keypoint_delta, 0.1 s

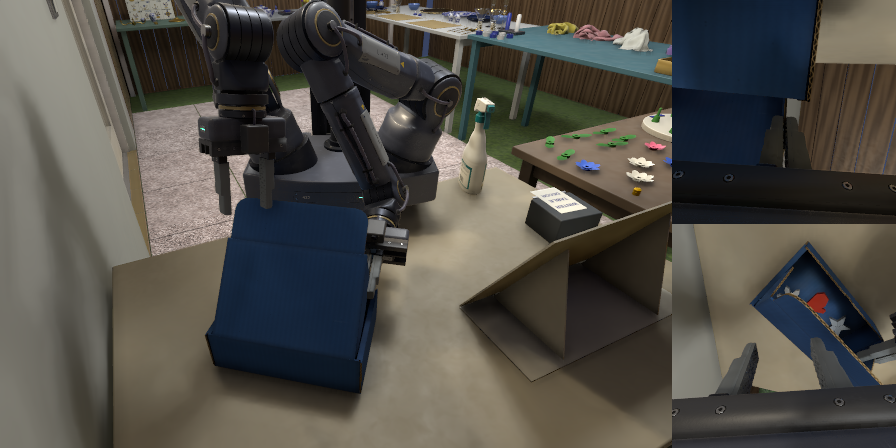R -137 302 515, -5 96 -27, 79 20 58, 53. L 39 449 487, -21 22 -95, 98 1 -21, 2. Base. Camera 1186, -1 55 83, 100 2 0

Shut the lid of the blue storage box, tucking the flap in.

R536501481508504502492503521 L500500499495502502504502500 B500500500
